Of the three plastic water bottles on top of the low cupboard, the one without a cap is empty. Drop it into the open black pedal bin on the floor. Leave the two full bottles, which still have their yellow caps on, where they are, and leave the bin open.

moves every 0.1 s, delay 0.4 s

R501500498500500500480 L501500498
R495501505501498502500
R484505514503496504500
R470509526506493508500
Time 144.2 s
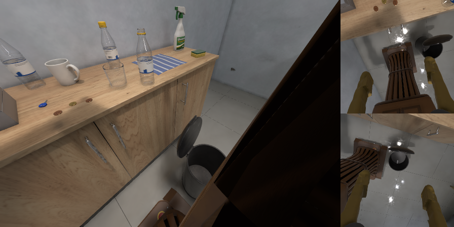C544 R524492333501600498569501573100e521397266 L449495297500600500569500573100e421436226

R457513536508491511500
R449515543509489513500e496513550
R444517547510487514500e495516555
R442517549510487515500e495520558
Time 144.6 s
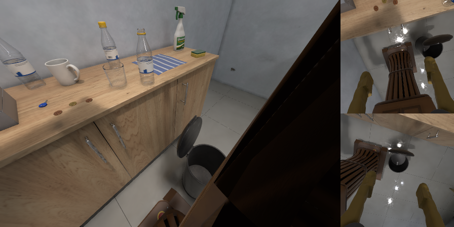C544 R520493337498600501566501575080e521397269 L449495297500600500569500573100e421436226

R441517549511487515500
R444516547510488515500
R448515543510488514500
R455513538509490513500
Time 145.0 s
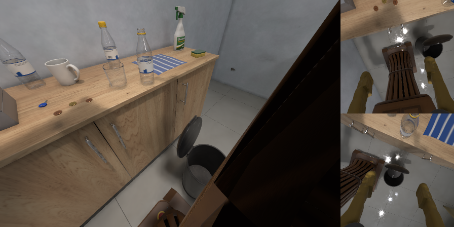C544 R503498351484598508556502583080e523399282 L449495298500600500569500573100e421436226

R463510531508492511500
R474507522506494508500
R486503513
hold
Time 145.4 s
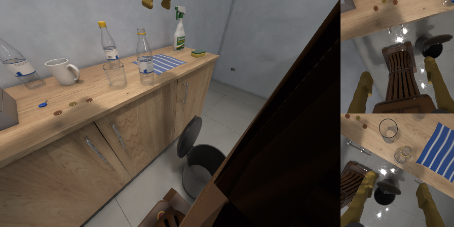C544 R486503364469594514544501590080e525404296 L449495298500600500569500573100e421436226

hold
hold
R501499499
hold
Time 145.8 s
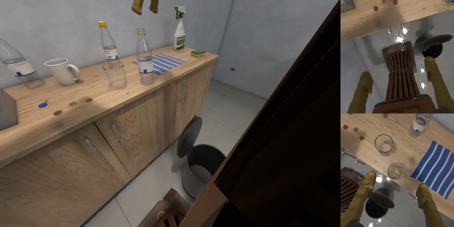C544 R479505370462591516540500592080e527407303 L449495297500600500569500573100e421436226

hold
hold
R502499498
hold
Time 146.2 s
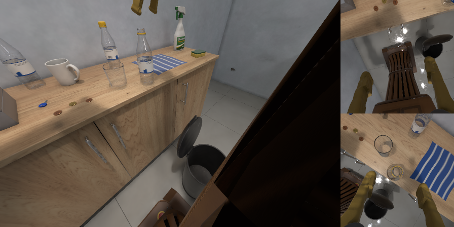C544 R479505370461591517539500592080e527407303 L449495297500600500569500573100e421436226

R502498498
hold
R502499498
hold
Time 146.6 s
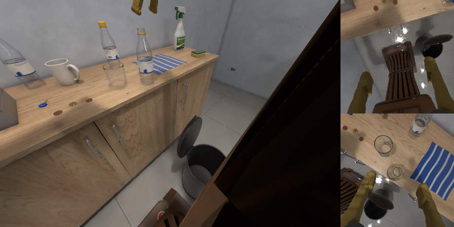C544 R479505370461591517540500592080e527407303 L449495297500600500569500573100e421436226

hold
R496512502e481520515
R491525505e476529523
R486538507e473537530
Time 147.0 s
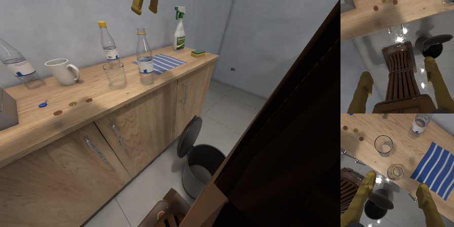C544 R479505370461591517540500592080e527407303 L449495297500600500569500573100e421436226

R483542508e473541531
R485539507500501501500e475540529
R488532506e477537524
R493521503
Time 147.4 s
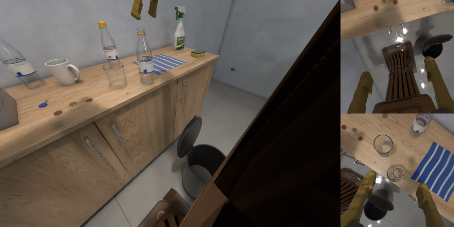C544 R477511371462591517539500592080e524411306 L449495298500600500569500573100e421436226

R497511501
hold
R501500499501500500460
R502500499501500500460
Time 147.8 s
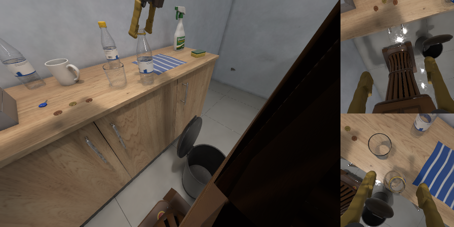C544 R472522374461591516540500592080e521418313 L449495298500600500569500573100e421436226

R502500499500500500460
R502499499500500500460
R502499499500500500460
R502499499500500500471
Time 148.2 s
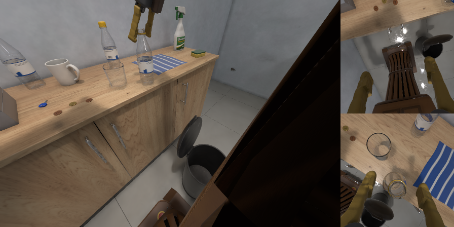C544 R471523374461591517540500592068e521419313 L449495297500600500569500573100e421436226

hold
hold
R502497499
R502488499
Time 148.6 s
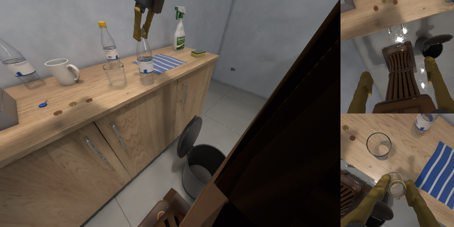C544 R472523374461591517540500592026e520419313 L449495297500600500569500573100e421436226

R501477499
R502468499
R502466499
R502474499
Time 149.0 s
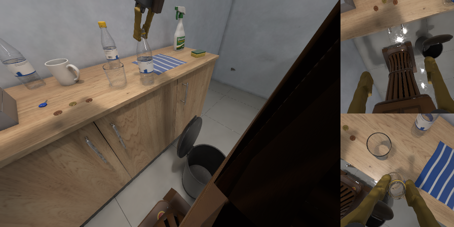C544 R472523374461591516540500592026e521419313 L449495298500600500569500573100e421436226

R502484499
hold
hold
hold
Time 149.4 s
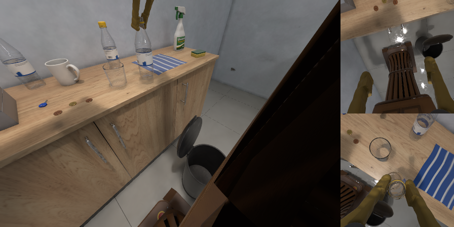C544 R472514374461591517540500592026e521414308 L449495297500600500569500573100e421436226

hold
R516500494501498501500
R532501488501496501500
R552502483500493500500e530496512
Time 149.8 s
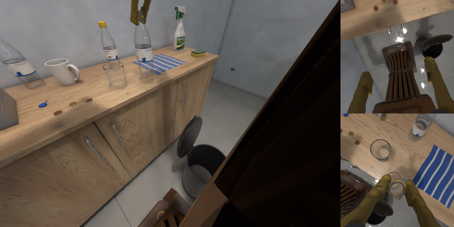C544 R472512374461591517540500592026e521414307 L449495297500600500569500573100e421436226

R564504479500491500500e539495512
R571507479500490500500e544497514
R574511479500489500500
R576514481499489499500
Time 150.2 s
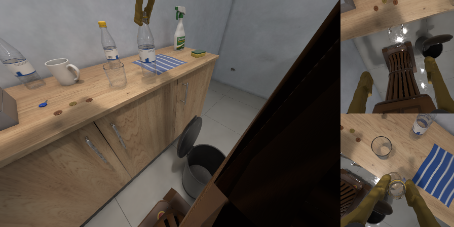C543 R479510372460590516537500593026e528409309 L449493298500600500569500572100e421434227

R576518483499489499500
R576521487500489499500
R575525490500489499500
R575529492500489499500
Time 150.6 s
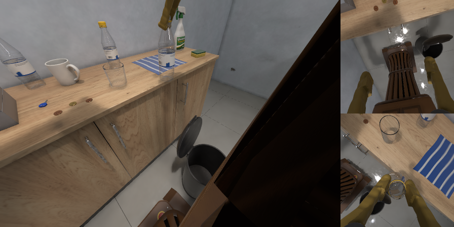C544 R500515366458590511526500597026e547408311 L449495298500600500569500573100e421436226

R574532494500489499500
R572535496500489499500e532532522 L501499498
R570538498500489499500e529536523
R568542499500489499500e526540524
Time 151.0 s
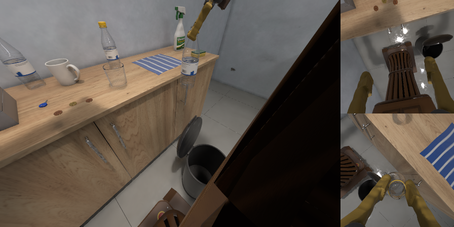C544 R523522363457590506515500599026e566411314 L449495298500600500569500573100e421436226

R565545500500489499500e525545524
R562549500500489499500e522549524
R559553499500489499500e516552525
R554557497501489499500e513555525
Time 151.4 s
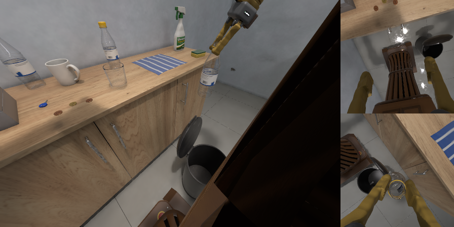C544 R544534362457590501503500600026e580421318 L449495297500600500569500573100e421436226

R549560494501489499500
R542563488501489499500
R535565482500490499500
R524565473500490499500
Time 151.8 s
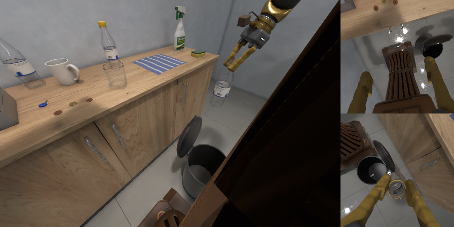C544 R561550363457590495490500600026e589435324 L449495297500600500569500573100e421436226

R514564465500490500500
R503560457501489500500
R496556451500489500500
R491547452500490500500
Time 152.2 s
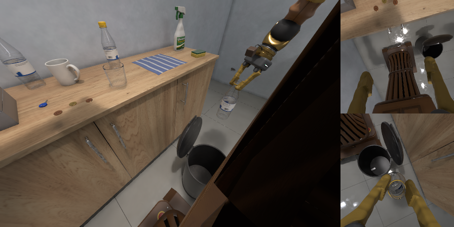C544 R572570359458590490479501598026e595453327 L449495297500600500569500573100e421436226

R489538455500491500500
R491534458500493499500
R488537458502494500500
R485543457502494500500
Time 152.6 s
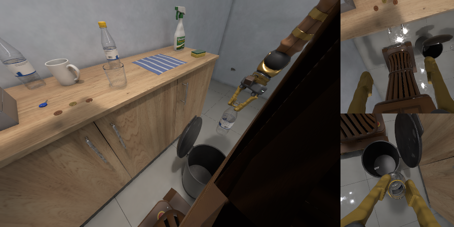C544 R572590346460590485467501594026e602469325 L449495297500600500569500573100e421436226

R480551456
R476558457
R477563462
R481566468
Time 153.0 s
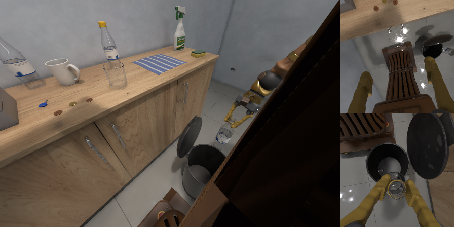C544 R568603333461591482461501592026e612485315 L449495297500600500569500573100e421436226

R486565475501499500500
R490561481
R494553488
R497543492
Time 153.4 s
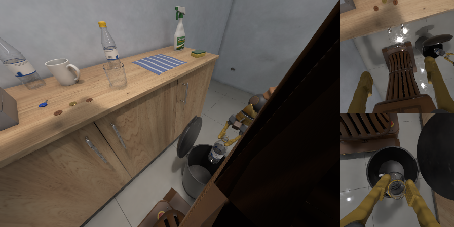C544 R562622321461590482459500591026e612506304 L449495297500600500569500573100e421436226

R499529495
hold
hold
hold
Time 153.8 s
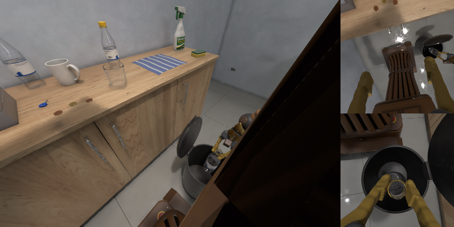C544 R559639317461590482458500591026e604523296 L449495297500600500569500573100e421436226

hold
hold
hold
R501499500500500500524
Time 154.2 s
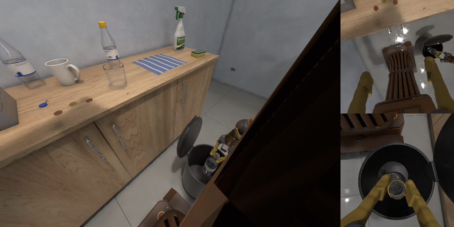C544 R559643316462591482458500591026e601526295 L449495297500600500569500573100e421436226

hold
hold
hold
R501497499500500501540
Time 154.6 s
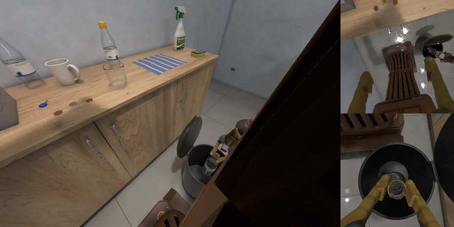C544 R559643316462591482458500591027e601526295 L449495297500600500569500573100e421436226

R504484501500500501540
R508468503500500500539
R513450505
R516438505500500500500
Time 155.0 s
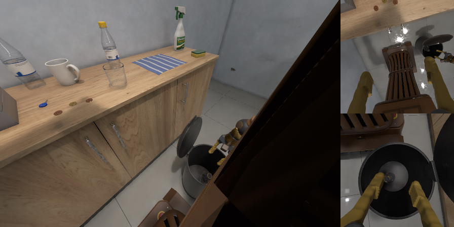C544 R559643316462591482458500591060e601526295 L449495297500600500569500573100e421436226

R517431505
R518429504
R517433504
R514441502
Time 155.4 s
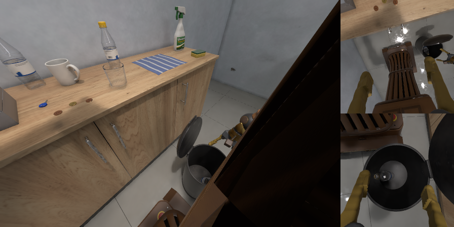C544 R562631318462591483458500591099e609514300 L449495297500600500569500573100e421436226

R509459500
hold
hold
hold
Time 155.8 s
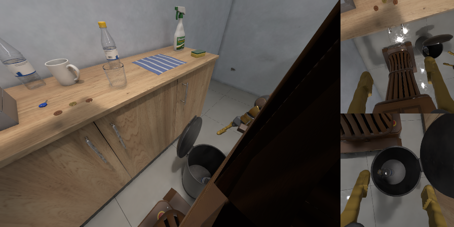C544 R567610320462591483458500591099e614491309 L449495297500600500569500573100e421436226

hold
R503496499
hold
hold
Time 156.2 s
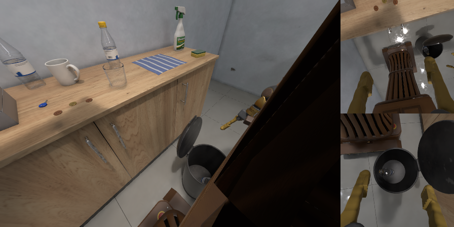C544 R567606320462591483458500591099e614485312 L449495297500600500569500573100e421436226

hold
hold
hold
hold
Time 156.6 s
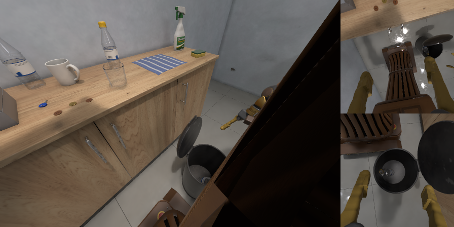C544 R567606320462591482458500591099e614485312 L449495297500600500569500573100e421436226

hold
hold
hold
hold
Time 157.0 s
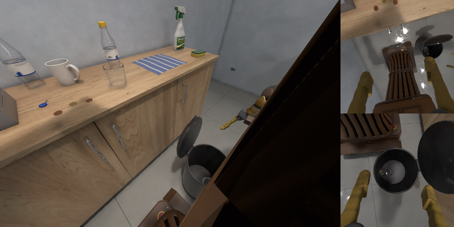C544 R567606320462591482458500591099e614485312 L449495297500600500569500573100e421436226

hold
hold
hold
hold
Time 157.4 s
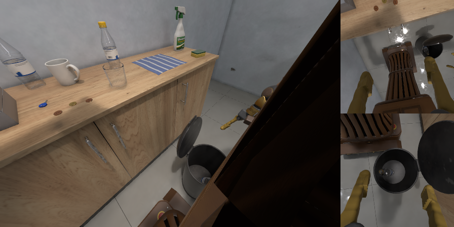C544 R567606320462591482458500591099e614485312 L449495297500600500569500573100e421436226

hold
hold
hold
hold
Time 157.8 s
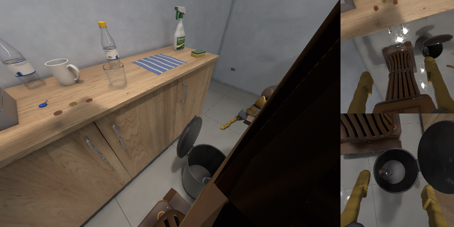C544 R567606320462591482458500591099e614485312 L449495297500600500569500573100e421436226

done
